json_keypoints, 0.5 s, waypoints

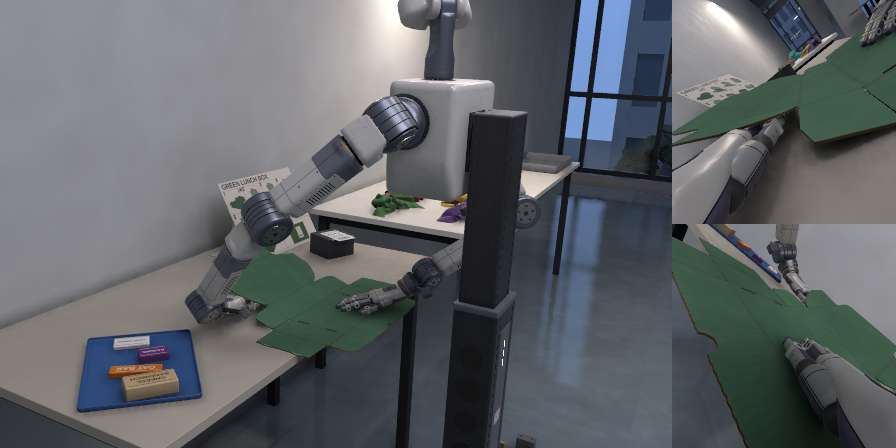R 230 -70 732, 25 18 -95, 76 57 31, 33, tips 56 104 75, 27 147 92, 4 158 96, -18 148 93, -40 122 86. L 518 172 747, 9 -42 -90, -19 88 -44, 29, tips 56 -103 76, 27 -142 99, 5 -153 102, -17 -144 97, -40 -123 85. Base. Camera -540 1512 1509, 48 -84 -26, -87 -50 3
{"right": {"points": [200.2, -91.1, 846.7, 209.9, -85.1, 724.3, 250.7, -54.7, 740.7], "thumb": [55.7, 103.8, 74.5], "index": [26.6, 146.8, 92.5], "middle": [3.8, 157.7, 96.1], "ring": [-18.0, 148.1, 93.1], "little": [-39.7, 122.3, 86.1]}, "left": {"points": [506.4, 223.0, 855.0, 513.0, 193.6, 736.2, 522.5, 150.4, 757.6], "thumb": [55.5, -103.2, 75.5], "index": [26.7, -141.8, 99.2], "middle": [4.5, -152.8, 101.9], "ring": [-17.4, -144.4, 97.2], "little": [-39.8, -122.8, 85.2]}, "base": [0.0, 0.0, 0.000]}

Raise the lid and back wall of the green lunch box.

{"right": {"points": [202.5, -89.9, 840.3, 213.0, -82.2, 719.6, 242.1, -60.6, 729.3], "thumb": [55.6, 103.5, 75.4], "index": [27.5, 140.7, 99.6], "middle": [5.7, 146.8, 108.4], "ring": [-17.1, 139.7, 102.0], "little": [-39.7, 123.4, 84.0]}, "left": {"points": [496.2, 211.3, 884.9, 502.6, 181.5, 766.3, 512.0, 138.8, 787.5], "thumb": [55.0, -105.3, 73.5], "index": [26.6, -144.2, 94.9], "middle": [4.5, -153.5, 101.3], "ring": [-17.4, -144.4, 97.1], "little": [-39.8, -122.9, 85.1]}, "base": [0.0, 0.2, 0.000]}
